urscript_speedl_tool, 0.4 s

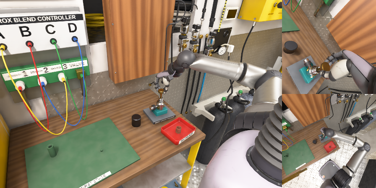R 106 404 665, 1 100 -1, -65 1 76, 24, tips 13 20 104, 20 56 106, 5 56 105, -9 36 47. Base. Camera 553, 1 54 84, 100 -3 0

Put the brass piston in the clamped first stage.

speedl(in_tool([0.000, 0.001, 0.061, 0.00, 0.00, 0.00]), a=5)
rq_move(227)
set_thumb([0.000, 0.000, 0.000])
set_index([0.000, 0.000, 0.000])
set_middle([0.000, 0.000, 0.000])
set_ring([0.000, 0.000, 0.000])
set_base([0.000, 0.000, 0.000])
